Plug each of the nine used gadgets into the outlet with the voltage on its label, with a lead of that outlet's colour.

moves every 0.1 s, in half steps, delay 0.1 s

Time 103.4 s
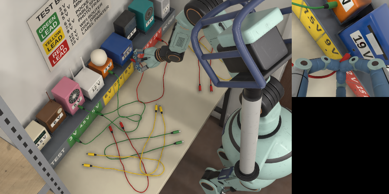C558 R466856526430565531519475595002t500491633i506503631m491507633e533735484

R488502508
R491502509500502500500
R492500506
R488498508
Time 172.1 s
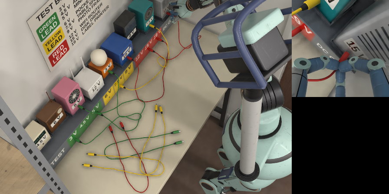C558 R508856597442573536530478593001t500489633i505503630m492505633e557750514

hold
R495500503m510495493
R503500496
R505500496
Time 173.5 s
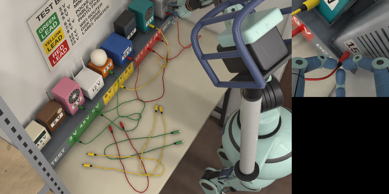C558 R508856597442573536530478593015t500483633i513507632m487508632e557749514

Rm498501500
hold
R502500499
R504498498t500501500
R506494495
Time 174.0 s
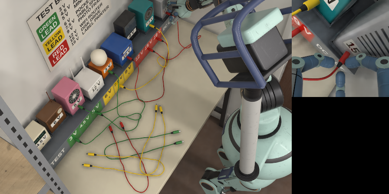C558 R508856597442573536530478593023t500480633i516509633m483510632e557749514

R510488493
R515474490
R522464485
R518468467
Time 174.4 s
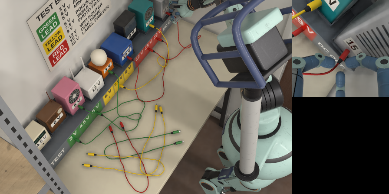C558 R510853596442573536531478593022t500481633i516509633m483510632e559746512

R505480446499502498500
R497486424499504498500
R495484407499506498500
R490484401499506498500
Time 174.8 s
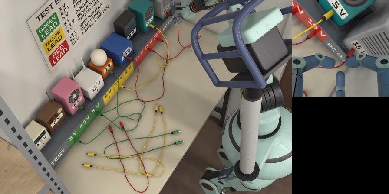C558 R512847582444573538533478592022t500481633i516509633m483510632e559734501

R483488399498508496500
R472494400498508496500
R463498400501508497500
R454504404501508497500
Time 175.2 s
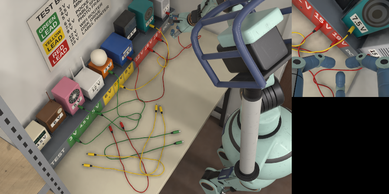C558 R508845560448575541538477590022t500481633i516509633m483510632e555725488

R449506407498508496500
R445506409498510496500
R445508409498510496500
R445508409499510498500
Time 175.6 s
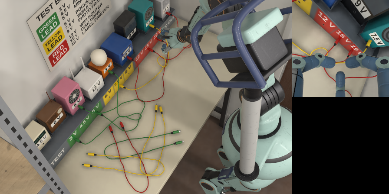C558 R498846542452576544543476587022t500481633i516509633m483510632e550722479

R446508410499510498500
R445506409498510496500
R446506410498510496500
R445506409499512498500
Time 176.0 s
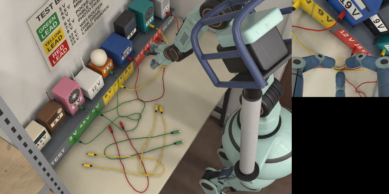C558 R487848522457577547548475584022t500481633i516509633m483510632e543721469

R446508410499512498500
R446508410498510496500
R449506411498510496500
R447506408498512496500
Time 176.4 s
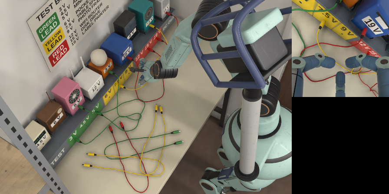C558 R475850502463578550554474580022t500481633i516509633m483510632e535723460

R445508409498512496500
R444508407498510496500
R447508408498510496500
R446508410499510498500
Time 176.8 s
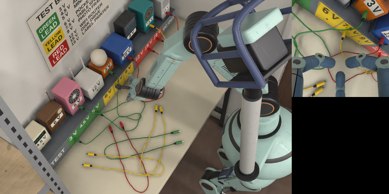C558 R463851482470580553560473575022t500481633i516509633m483510632e526727449

R445508409499510498500
R445506409498508496500
R445508409496508497500
R448520414497508499500
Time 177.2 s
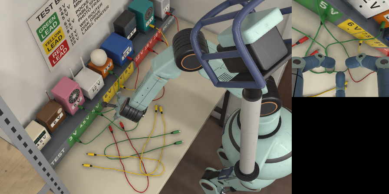C558 R451853462476581554565472571022t500481633i516509633m483510632e518733439

R450534418499508498500
R460554439499508498500
R476570467499506498500
R488570488498504501500
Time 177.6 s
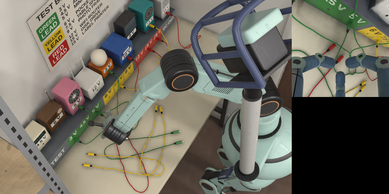C558 R441862444482582555569471566022t500481633i516509633m483510632e506749427

R496560500498502501500
R499538503
hold
hold
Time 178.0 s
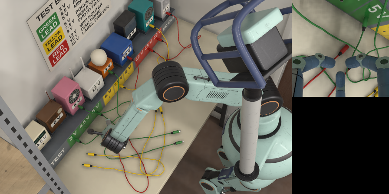C558 R439873443483582555570471565022t500481633i516509633m483510632e503755427

hold
R496512515
R492522530
R491526537
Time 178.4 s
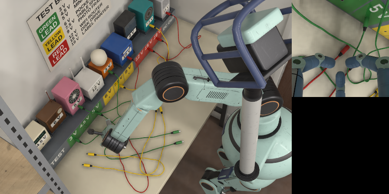C558 R439875446483582555570471565022t500481633i516509633m483510632e502756428

R494524534
R497528521
R498528505
R500522500
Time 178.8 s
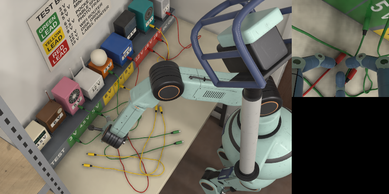C558 R438880451483582555570471565022t500481633i516509633m483510632e500759431

R500514500
hold
R501510502t500504501i496498500m503497501
hold
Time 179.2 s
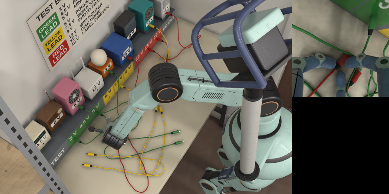C558 R438882451482582554570472565021t500482632i516509633m484511632e499761431

Rt500504500i496498500
Rt500505500i496498500m504496500
Ri496498500m504495500
Rt500504500i496497500
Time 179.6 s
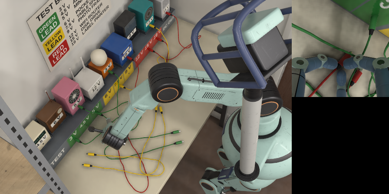C558 R438882451482582554570472566012t500487633i512507633m488509633e499761431

Rt500504500i500499500m504496500
Rt500499500i501500500m504496500
Rm504496499
Rt500502499i498498499m501498498
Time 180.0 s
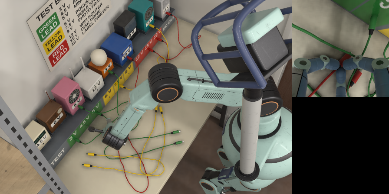C558 R438882451482582554570472565007t500489633i511507632m492506633e499761430

Rt500504498i495497498m503497496
Rt500505498i494496497m504496496
Rt500505497m505495495
R502502499
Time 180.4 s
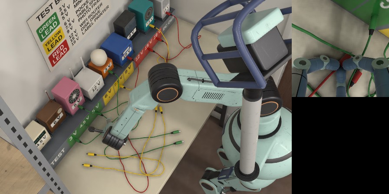C558 R438882451482582554570472566006t500489633i510506631m492506633e499761430

R502498499t500505497i495497498m506494494
R503496496
R505498491500502500500i498499500
R505498491i500500501m505495495
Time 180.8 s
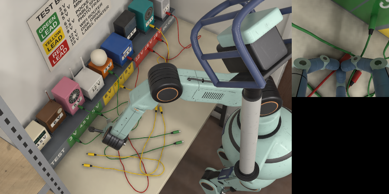C558 R438882451483582554570471565004t500489633i508505630m492506633e499761430

R503498492i499499500m505496496
R501494493
R502488495
R501480497
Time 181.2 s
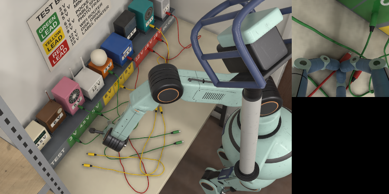C558 R439881449483582555571472565002t500490633i507504629m492506633e500760429

R500474500
R500468500
R500466500
R500478500
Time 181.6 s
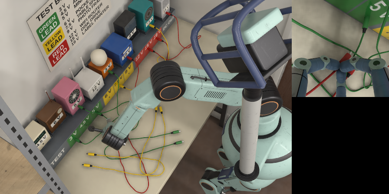C558 R439876449483582554571472565002t500490633i506504629m492506633e501756429

R500490500
hold
hold
R504470509502490504500
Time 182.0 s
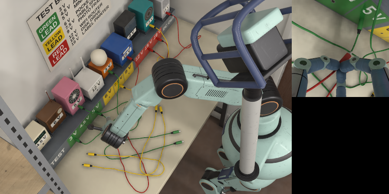C558 R439873449483582555571472565002t500490633i506504629m492506633e503754430

R507438519503480505500
R512418530502472508500
R514418540503466510500
R519430558503464510500
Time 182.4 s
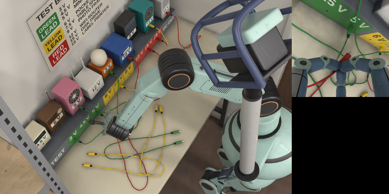C558 R440862452473580553563473573002t500490633i506504629m492506633e509743433

R519452573503464510500
R513476587501464511500
R503500590501464511500
R481520576500468509500
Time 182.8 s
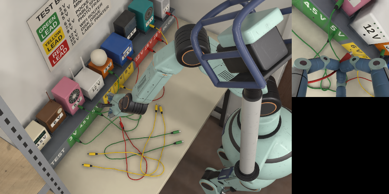C558 R443850470450576542540477589002t500490633i506504629m492506633e522730448

R464530559499474507500
R458530542500484504500
R465526528t500505497i498499499m506495495
R479514512t500506496m507494494
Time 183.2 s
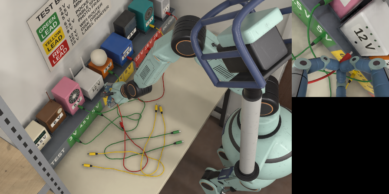C558 R437856481442574533526479594002t500490633i506504629m492506633e518735455

Rt500505497m506495495
Ri499499500m505495496
hold
hold
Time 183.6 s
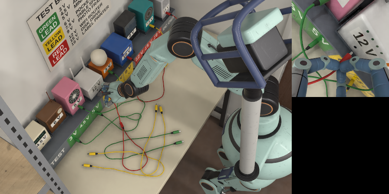C558 R434858482441574533526479594002t500490633i506504629m492507633e516737456

hold
hold
R491500504499498503500
R483500510499496503500
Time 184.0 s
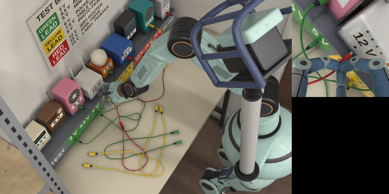C558 R434857482441574533526479594002t500490633i506504630m492507633e516737456

R484504512500496500500
R487504511
R490498507
R492494506
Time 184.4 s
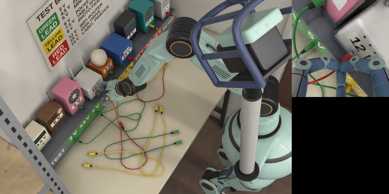C558 R431858485440573531524479595002t500490633i506504629m492506633e515739458

R490494507
R486496509t500506497i498499499m507494495
R485498510t500506496i497499498m508494494
R484498512
